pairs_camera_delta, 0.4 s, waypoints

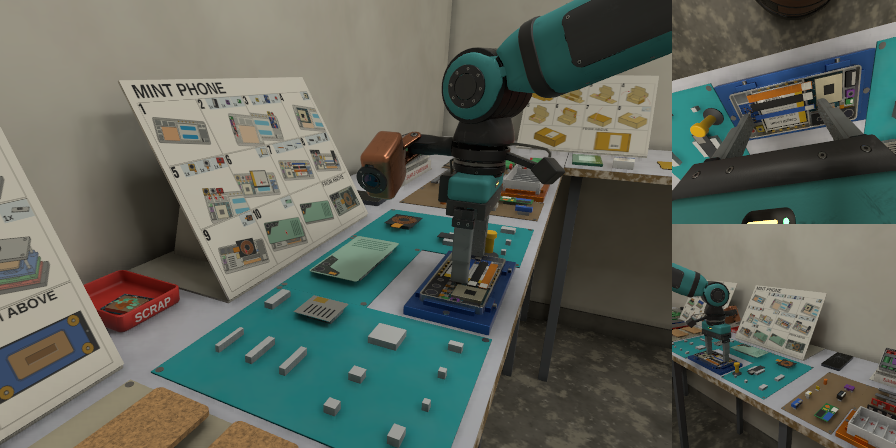R 179 47 623, -1 95 32, -47 28 -84, 90. Camera 275, 0 -95 -31

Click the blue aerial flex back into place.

position x=-1 y=+2 z=+2 grip=-14
